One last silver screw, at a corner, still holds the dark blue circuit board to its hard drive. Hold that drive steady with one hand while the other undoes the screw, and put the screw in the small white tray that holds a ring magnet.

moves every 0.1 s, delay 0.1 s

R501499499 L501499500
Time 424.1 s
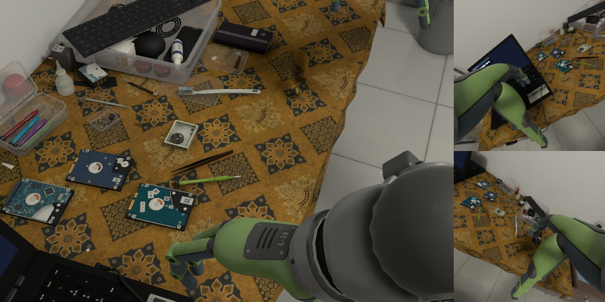C551 R559620416500600500408500538118t515472641i523610644m506610644e667519405 L506621300500600500592500462118t515527641i523390644m506390644e608516270

Li499500500m500502500
Li497500500m499521499
L501499499i495500500m498554481
Li494500500m500567457
Li495500500m502550443
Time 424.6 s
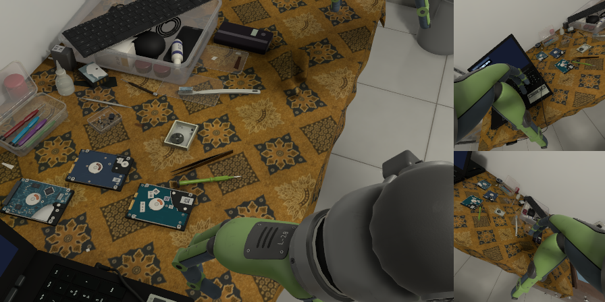C551 R559620416500600500408500538118t515472641i523610644m506610644e667519405 L506621300500600500592500462102t515528641i519390644m504432633e608516270

hold
Lm501505481
Lm500501494
Rt500501500 Lt500499500i500501500
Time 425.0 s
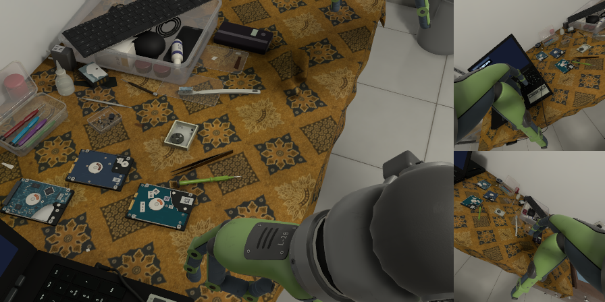C551 R559620416500600500408500538118t515472641i523610644m506610644e667519405 L506621300500600500592500462085t515528641i515390644m507467583e608516270

R497499500499500501500t500506502i500494500m500494500 L499501504500502500500t500494502i500506500
R491499500496499502500t500511502i500488500m500488500 L497503511500504500500t500489502i500512500
R479500500492497503500t500511504i500488500m500488500 L493508523500509500500t500489504i500512500
R465500499487496505500t500512501i500488500m500488500 L489513537500515500500t500488501i500512500
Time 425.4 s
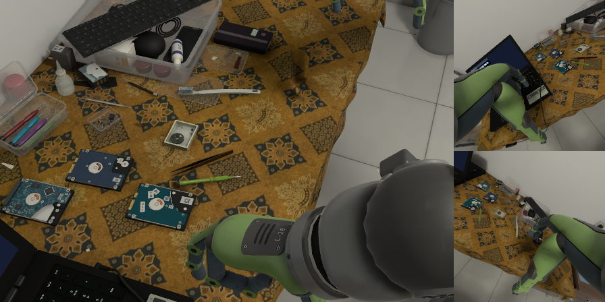C551 R557620416499600498407500538106t515481643i523601644m506602644e667519406 L506622302500600500591500459071t515519643i515399644m506467581e607516270

R458501500484495507500t500510500i500488500m500488500 L487515544500518500500t500490499i500512500
R457500500484496507500t500505498i500488500m500488500 L487515544500517500500t500495498i500512500
R461500501485496507500t500504499i500488500m500488500 L489513540500516500500t500495500i500512500
R463500500486496507500t500505501i500488500m500488500 L490513538501515500500t500494501i500512500
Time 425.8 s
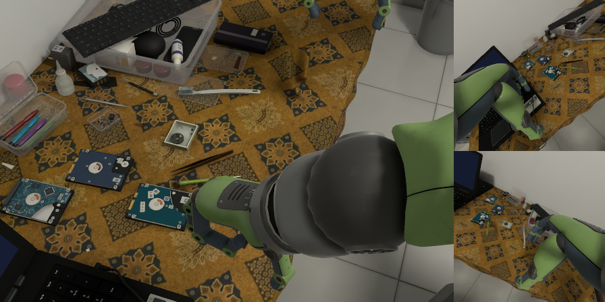C551 R545620415494598483406500533081t515492644i523588644m506588644e658523410 L502627314500600499583499445054t515508643i515412644m506467581e597519272

R465500500486496507500t500508499i500488500m500488500 L490512536501514500500i500512500
R466500499486496506500t500508499i500488500m500488500 L490512535501514500500t500493499i500512500
R465500500486496506500t500506500i500488500m500488500 L490512536501514500500t500493501i500512500
R458500499484496507500t500509501i500495500m500495500e478550555 L488515542500517500500t500490502i500512500
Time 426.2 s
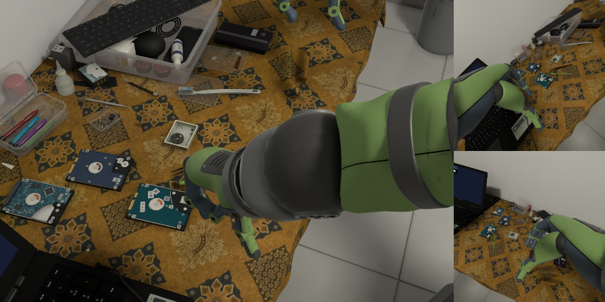C551 R531621414489593466404499528058t515497645i523570644m506571644e651530422 L498632328501600499572499430039t515503644i515430644m506467581e588524275

R451501499481495508500t500512502i500495500m500495500e472566561 L485517549500520500500t500488502i500511500e465526524
R446501500479494509500t500512501i500498500e468580563 L484520555500522500500t499489501i500505500e462531529
R444501500478494510500t500512501e465590557 L483520557501522500500t499489501i500504500e462534530
R445500500479495510500t500506501i499495499m500497499e462595546 L483520557501523500500t499489500
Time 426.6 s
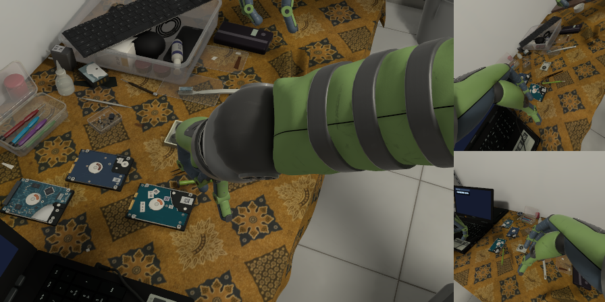C551 R514621412484583447403496523038t515511646i523564644m506564644e642549440 L493638344501600498555498416023t516491646i515441644m506466581e577531282

R447501499480495509500t500501500i500499500m500499500e460596533 L483520557501523500500t499489500
R457502500483496507500t500502500i500499500e464582519 L483521557500523500500t499489500
R468502500487497506500t500513501i500494498m500497499e472566510 L484520555500521500500t499499500i500503499m500501499
R482501500t500501500i500502500m500501500e483541504 L487516545500518500500t499499500i500501500m500501500
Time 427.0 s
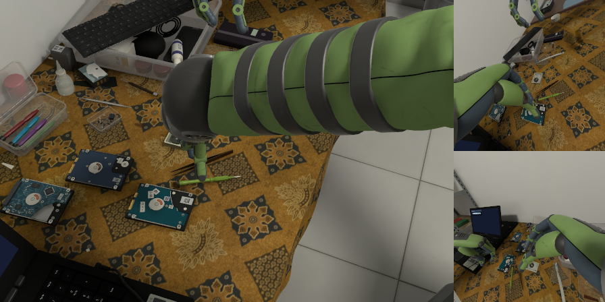C551 R498621412481568429402492518032t515516647i523562644m506563644e630579453 L487644363500600498531498405011t516480647i515443644m506466581e566544293

Rt500499499e491523502 L491511532501513500500t499499500
L495506518501508500500t499495500i500503499m500501499
Lm501500496
Lt499499500i500499500m500501501
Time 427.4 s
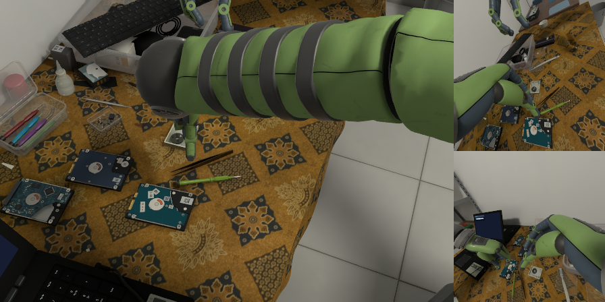C551 R494621412480564426402490518030t515519647i523564644m506564644e626589454 L484648374500600498517498401009t516480647i516445643m506466580e559556301

Lt499500499i500498500m500501502
Lt499497499i500501499m500501501
Li500503499m500500497
Lt499499499i500499501m500500501
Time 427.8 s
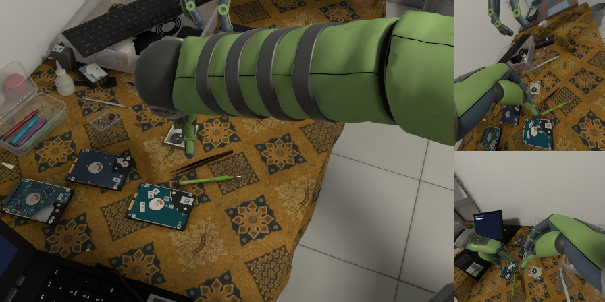C551 R494621411480564426402490518030t515519647i523564644m506564644e626589454 L484649375500600498516498401008t517477647i516444643m506466580e558557302

Lt499500499
R501498498 L501498499
R501497498 Lm500501502
hold
R501498498 Li499500500
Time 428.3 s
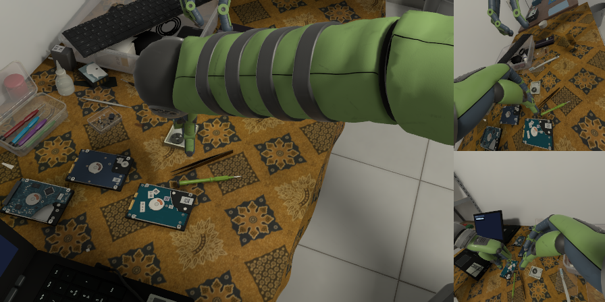C551 R494620411480564426402490518030t515519647i523564644m506564644e626589454 L484648375500600498516498401004t517473646i516443644m506465581e558557302

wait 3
R501501499 L501501499
R501507499e498508499 L501507499e499511501
R501516499e498517499 L501516499e499520501
R501525499e498526499 L501525499e498528501
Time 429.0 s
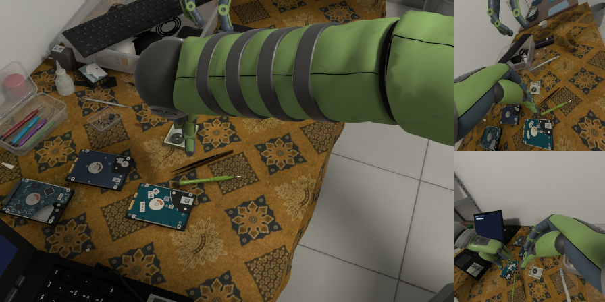C551 R494621411480564426402490518030t515519647i523564644m506564644e626589454 L484649375500600498516498401004t517473646i515443644m506466582e558557302

R501530499e498531500 L500530499e498531501
R501530499e498531500 L500530499e497531501
R501526499e498528499 L501526499e499529501
R501516499e498522498 L501517499e500523500
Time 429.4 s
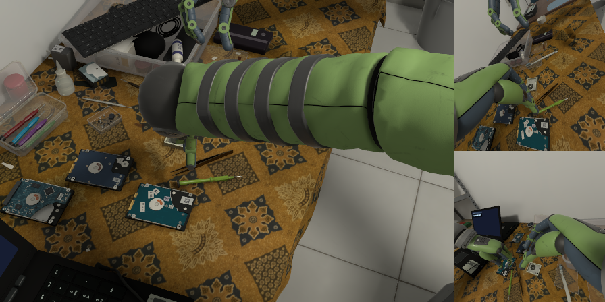C551 R494630411480564426402490518030t515519647i523564644m506564644e626598454 L484658375500600498516498401004t517473646i515443644m506466582e558566302

Re497512498 Lt499503498
L501501499
hold
R500500499
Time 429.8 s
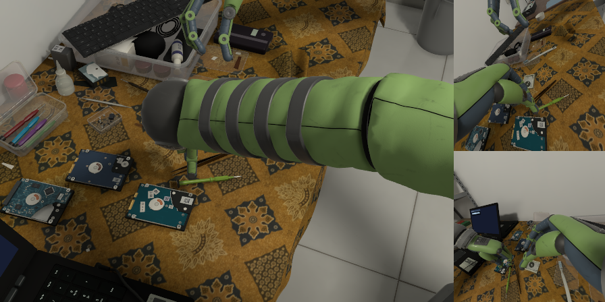C551 R494634411480564426402490518030t515519647i523564644m506564644e626602454 L484663375500600498516498401002t517471646i515443644m506466582e558571301

hold
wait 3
R500500500500501500500
R499500500500502499500 Lt498505499
R498500501500503499500e499500499
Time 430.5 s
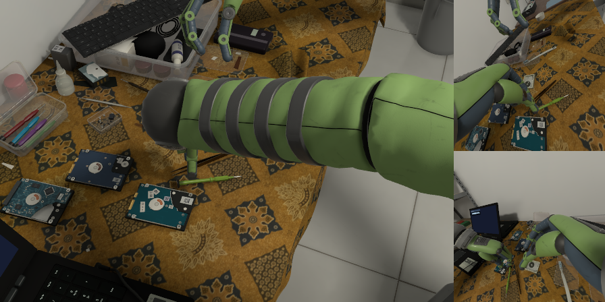C551 R494635411479564426402490518030t515519647i523564644m506564644e626602454 L484663375500600498516498401001t517470646i515443644m506466582e558571301

R497499502500504499500e499500499
R496500503501506499500e499502500
R495500504501507499500e499501500
R494499504501508499500e498499499
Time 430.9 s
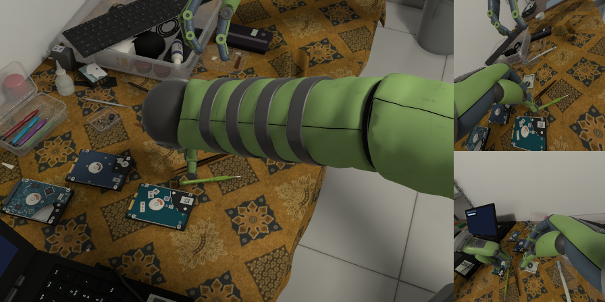C551 R493635412477564427403491523030t515519647i523564644m506564644e626602454 L484663375500600498516498401002t517471646i515443644m506466582e558571301

R493498505501509499500e499499499
R492496506501510500500e499498499
R491494506500511501500e499498499
R490492506500511502500e500498499
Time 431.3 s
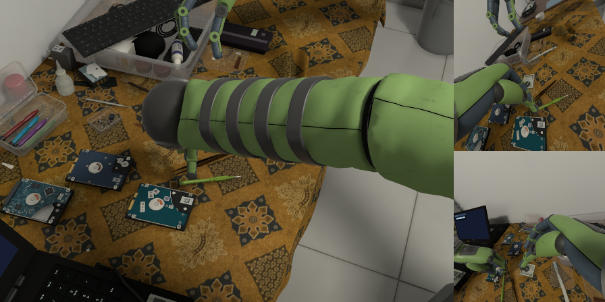C551 R490635414471566430406492532030t515519647i523564644m506564644e626601454 L484663375500600498516498401002t517471646i515443644m506466582e558571301

R490490505499511503500e498496498
R489487504499511504500e499496498
R489485503498511505500e500496498
R490482501497510507500e500497499
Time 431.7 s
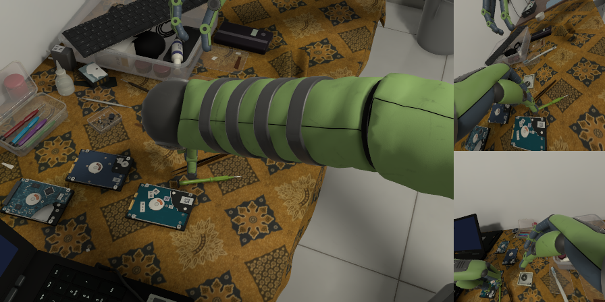C551 R486632417461564434411490544030t515519647i523564644m506564644e627600453 L484663375500600498516498401002t517471646i515443644m506466582e558571301

R490479498496509508500e500497499
R491476496495508509500e500497499
R492474492495506510500e500496498
R494473489494504511500e500496498
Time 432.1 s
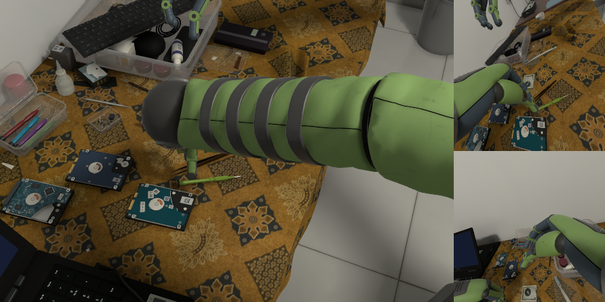C551 R482626417449558437417485553030t515519647i523564644m506564644e627598453 L484663375500600498516498401002t517471646i515443644m506466582e558571301

R496472488494502511500e500495498
R497472490494501512500e500497499
R497474494495500512500e499498499
R498477497496498512500e499500500
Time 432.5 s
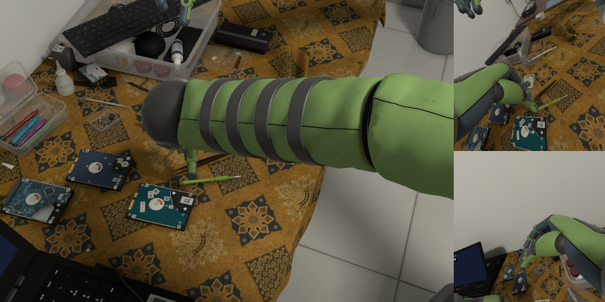C551 R479617414440547435421478558030t515519647i523564644m506564644e627596453 L484663375500600498516498401002t517471646i515443644m506466582e558571301

R499480498497496511500e499501500
R501484497498493510500
R503489494499491509500e499502499
R506494491501490507500e497502499
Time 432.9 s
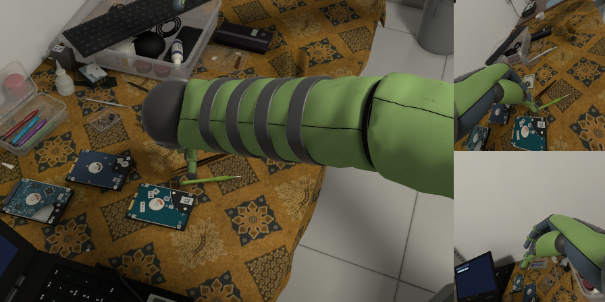C551 R478609413437536431422470556030t515519647i523564644m506564644e627596453 L484663375500600498516498401002t517471646i515443644m506466582e558571301

R508499489503489504500e497503499
R509504489504488501500e497501498
R510509489505488499500e496500498
R511514490505488496500e496500498
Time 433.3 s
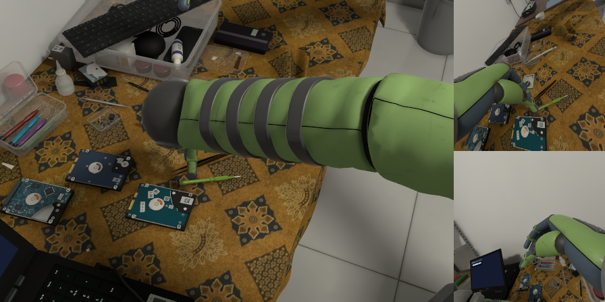C551 R481608410443534425418464545030t515519647i523564644m506564644e627596452 L484663375500600498516498401002t517471646i515443644m506466582e558571301

R512517492505489495500e496500498
R512520494506490493500e496501498
R512522495506491492500e496501498
R512524498507492490500e496501498
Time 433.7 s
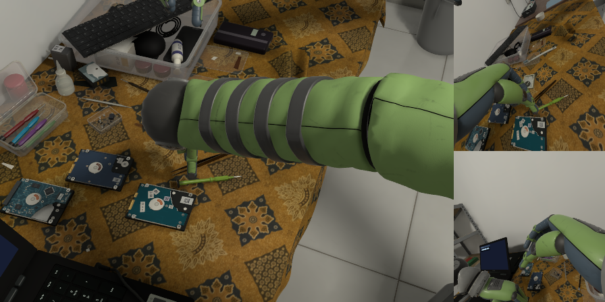C551 R485614407455541420412466533030t515519647i523564644m506564644e627596452 L484663375500600498516498401002t517471646i515443644m506466582e558571301

R512525500507494490500e498501499
R511524502506495489500e497501498
R510523503506496490500e497501498
R509521504506497490500e496501498
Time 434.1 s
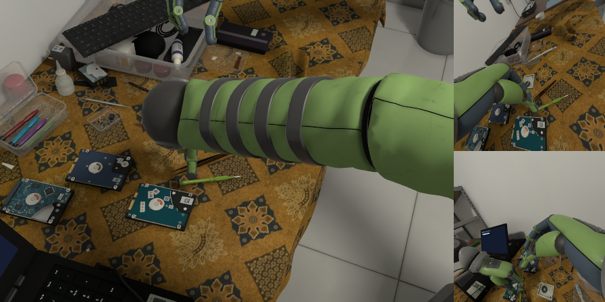C551 R489623407467551421406475523030t515519647i523564644m506564644e626596452 L484663375500600498516498401002t517471646i515443644m506466582e558571301

R509520505506498491500e497501499
R508518506505499491500e497501499
R507516506505499492500e497502499
R506512505504499494500
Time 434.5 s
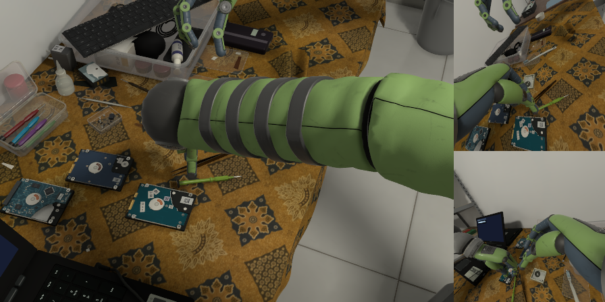C551 R492630409474558423403483519030t515519647i523564644m506564644e626596452 L484663375500600498516498401002t517471646i515443644m506466582e558571301

R505509503503500495500
R504506502502500497500
R502503501502500498500
hold
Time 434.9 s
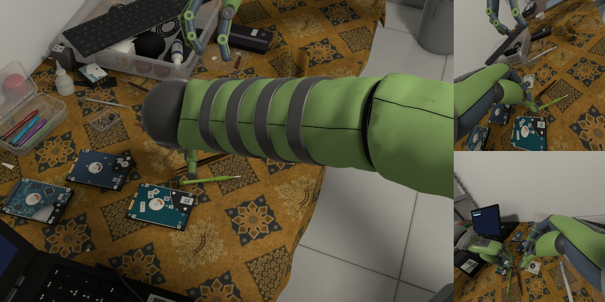C551 R494635411479563425402489518030t515519647i523564644m506564644e626596451 L484663375500600498516498401002t517471646i515443644m506466582e558571301

hold
hold
R501499499500500500500 L501503499
L501507499
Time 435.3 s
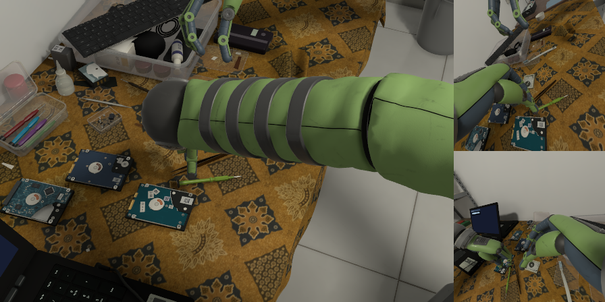C551 R494635411480564426402490518030t515519647i523564644m506564644e625595451 L484663375500600498516498401002t517471646i515443644m506466582e558571301

L502513499
L502517499
L502517499
L501515499
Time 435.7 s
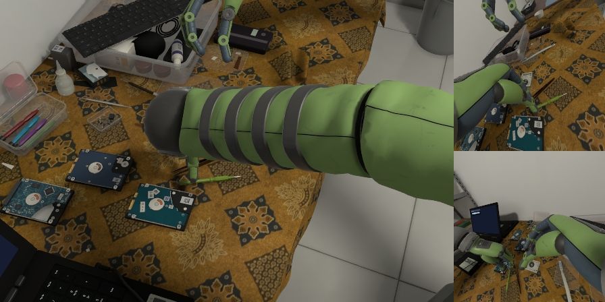C551 R494635411480564426402490518030t515519647i523564644m506564644e626595451 L484667375501600498516498401002t517471646i515443644m506466582e557573301

L501510499
L501507499
hold
hold
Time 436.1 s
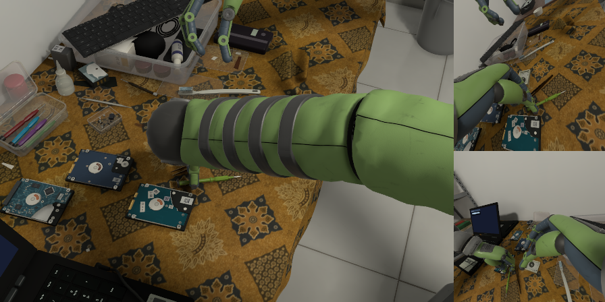C551 R494635411480564426402490518030t515519647i523564644m506564644e626595451 L484671375500600498516498401002t517471646i515443644m506466582e556574301

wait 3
L501500499t499504498
L501501499
L501502499
hold
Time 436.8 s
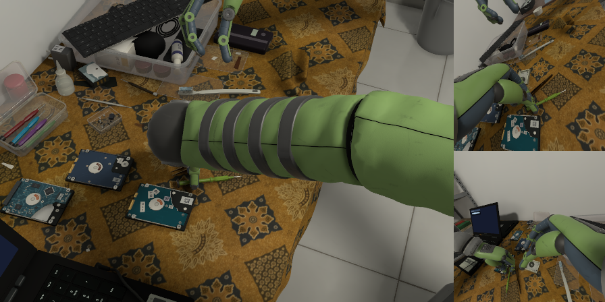C551 R494635411480564426402490518030t515519647i523564644m506564644e626595451 L484672375500600498516498401000t517470646i515443644m506466582e556575301

L500501499
L500501499
L500502499
L501502499t498506499
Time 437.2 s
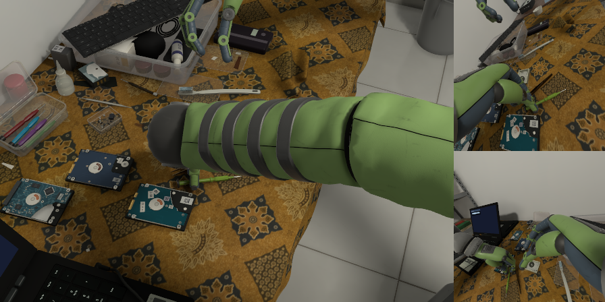C551 R494635411480564426402490518030t515519647i523564644m506564644e626595451 L484672374500600498516498401000t517469646i515443644m506466582e556575302

L501502499
hold
hold
Lt499505499
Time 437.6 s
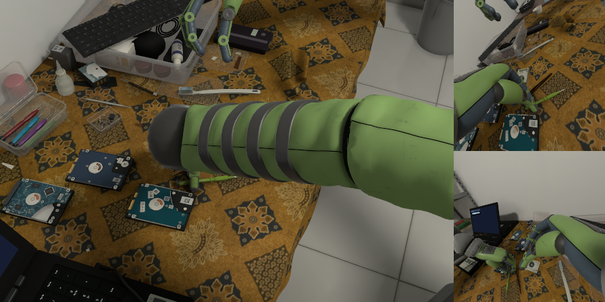C551 R494635411480564426402490518030t515519647i523564644m506564644e626595451 L484673374500600498516498401001t517471646i515443644m506466582e555575301

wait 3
L501500499
L501501499
L501502499
L500502499
L500502499
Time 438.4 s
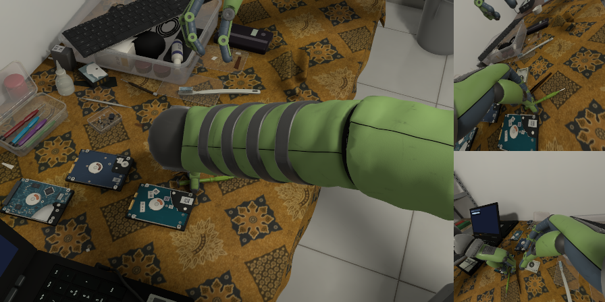C551 R494635411480564426402490518030t515519647i523564644m506564644e626595451 L484674374500600498516498401002t517471646i515443644m506466582e555575301

Lt498505499
L501502499
Lt497506499
Lt497506499
Lt497507499i500499500
hold
Lt497507498
Lt497507498
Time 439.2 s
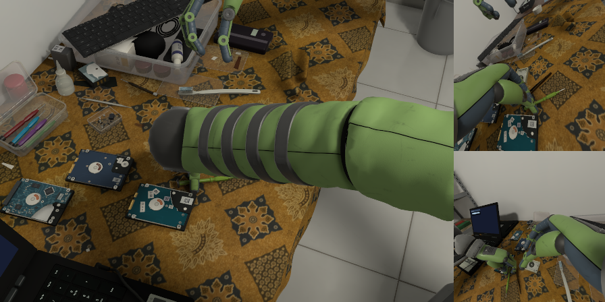C551 R494635411480564426402490518030t515519647i523564644m506564644e625595451 L484674375500600498516498401003t516473646i515443643m506466582e555576302

Lt498500498i500502500
Lt499496498i500504500
Lt499495499
Lt499495499i500504500m500500499
Lt499495499i500504500
Li500504500
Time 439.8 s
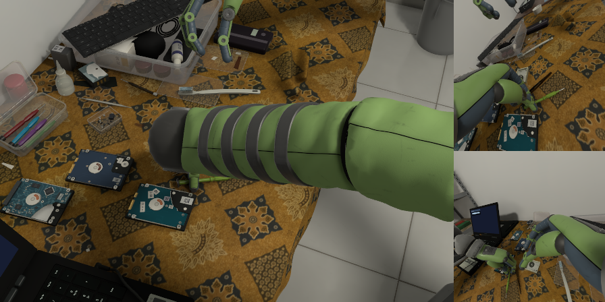C551 R494635411480564426402490518030t515519647i523564644m506564644e625595451 L484674374500600498516498401000t516467646i515447644m506466582e555576301

Lt499498500i500502499m500501499
Lt499496500i501504498m501500496
hold
Lt499494500i500505499m500500496
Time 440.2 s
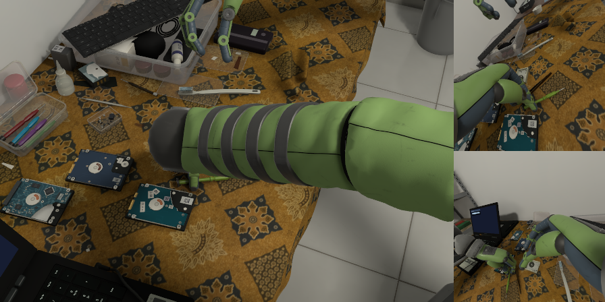C551 R494635411480564426402490518030t515519647i523564644m506564644e625595451 L484674375500600498516498401000t516466646i515448643m506465581e555576301

Lm500500496
hold
hold
Lm500500496
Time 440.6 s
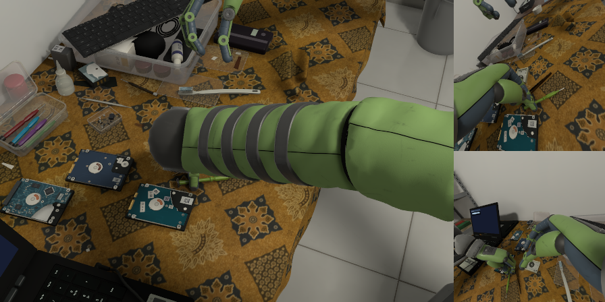C551 R494635411480564426402490518030t515519647i523564644m506564644e625595451 L484674375500600498516498401000t516466646i515449644m506465579e555576302

L500501499
L500499499
L500495498
L501490498
L501482499
R501498499 L501474500
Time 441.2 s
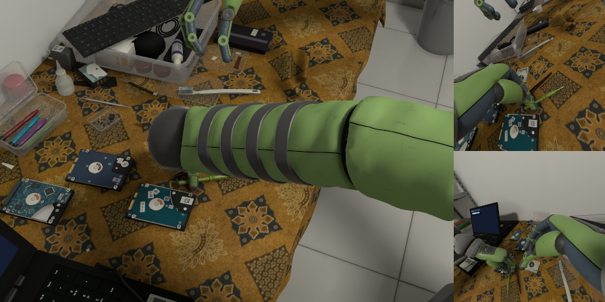C551 R494635411480564426402490518030t515519647i523564644m506564644e625595451 L484673374500600498516498401000t516465646i515448644m506465578e555575301

L501468500501501501500
L501465499502502503500
L502467498504505508500
L504473499507509514500
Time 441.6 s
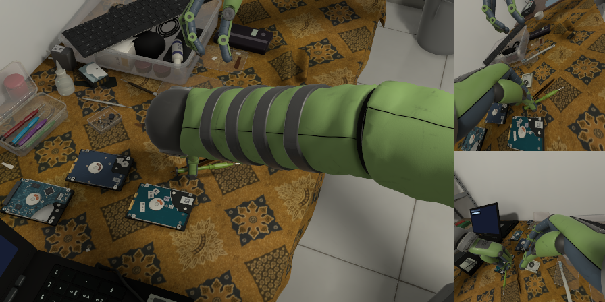C551 R494635411480564426402490518030t515519647i523564644m506564644e626595451 L484664375499600499515499401000t516465646i515448644m506465578e558571300

L505478499509513518500
L505482498511515521500
L505484498512516523500
L505486498512517523500
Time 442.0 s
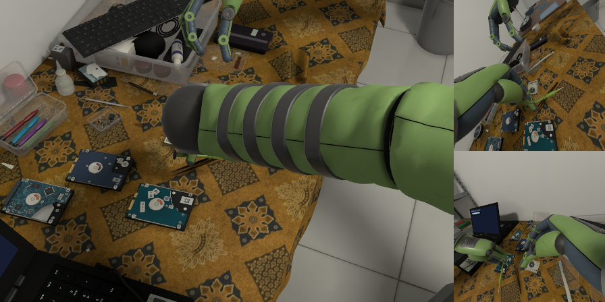C551 R494635411480564426402490518030t515519647i523564644m506564644e626595451 L485657375482598509502510400000t516465646i515448644m506465578e559564290

L505486498512517524500e486504449
L505486498512517524500e482511447
L504486498512517524500e479520445
L503486497512517524500
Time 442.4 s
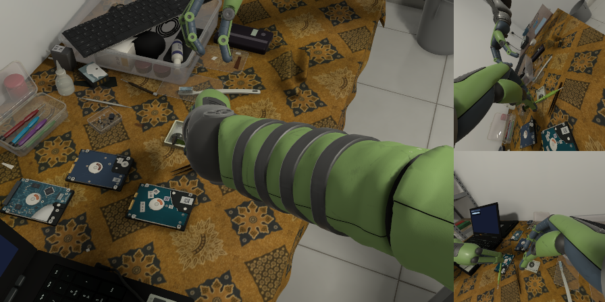C551 R494635411480564426402490518030t515519647i523564644m506564644e625595451 L485652376461588527479521404000t516465646i515448644m506465578e555564273

L503487498512517524500
L503487498512517524500e473548445
L503486498513517524500e473556447
L502486498513517524500e475562452
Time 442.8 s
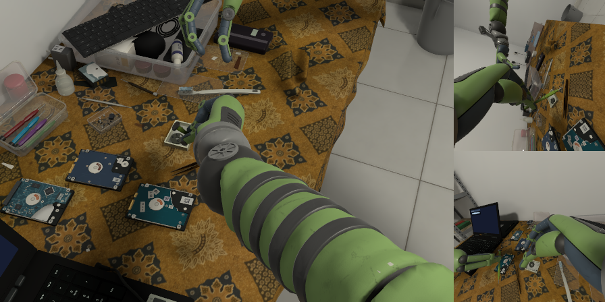C551 R494635411480564426402490518030t515519647i523564644m506564644e625595451 L485647377446570547456524413000t516465646i515448644m506465578e547574255

L501486498513517524500e479564459
L500486498513517524500e482566467
L499487498513517524500e485566474
L500487498513517524500e487567481
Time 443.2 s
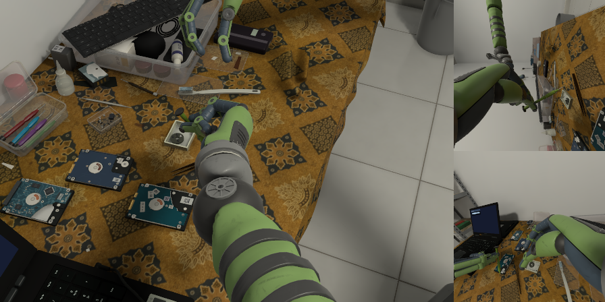C551 R494635411480564426402490518030t515519647i523564644m506564644e625595451 L485642377441547566434520427000t516465646i515448644m506465578e540594240

L500488499512517524500e489565489
L499489499512516523500e491566495
L499491499510514520500e493558501
L499493499508511516500e495547504
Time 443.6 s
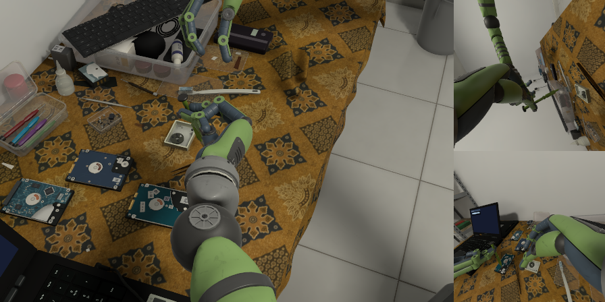C551 R494635411480564426402490518030t515519647i523564644m506564644e625595451 L485636378447521582418509444000t516465646i515448644m506465578e536615235

L499495499505507510500
L501497500503504506500
hold
hold
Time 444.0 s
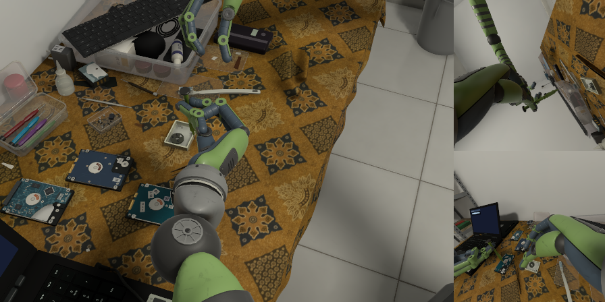C551 R494635411480564426402490518030t515519647i523564644m506564644e625595451 L485634378453508588412500453000t516465646i515448644m506465578e535626235

L501499500
hold
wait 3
L502499501
hold
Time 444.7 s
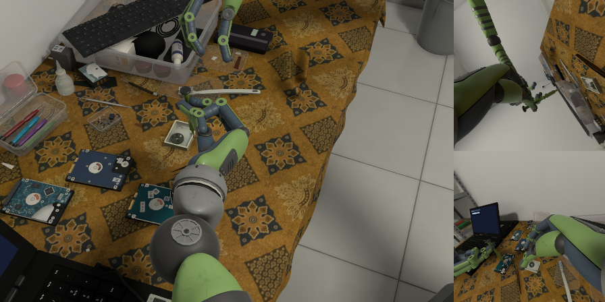C551 R494635411480564426402490518030t515519647i523564644m506564644e625595451 L485634378454507588412500453000t516465646i515448644m506465578e535627236

hold
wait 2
R499500495
R498502488500500499500
R494505478e489501492
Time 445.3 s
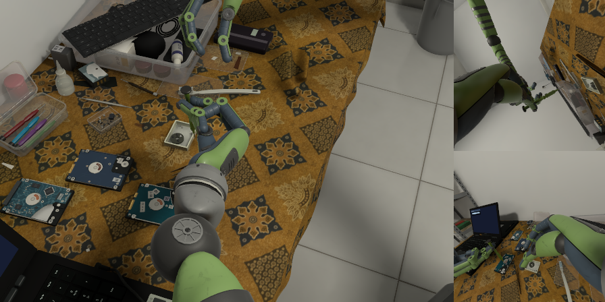C551 R494635411480564426402490518030t515519647i523564644m506564644e625595451 L485634378454507588412500453000t516465646i515448644m506465578e535627236

R492507469501500498500e485499488
R490508462501500497500
R489508459501500497500
R489508461501500497500
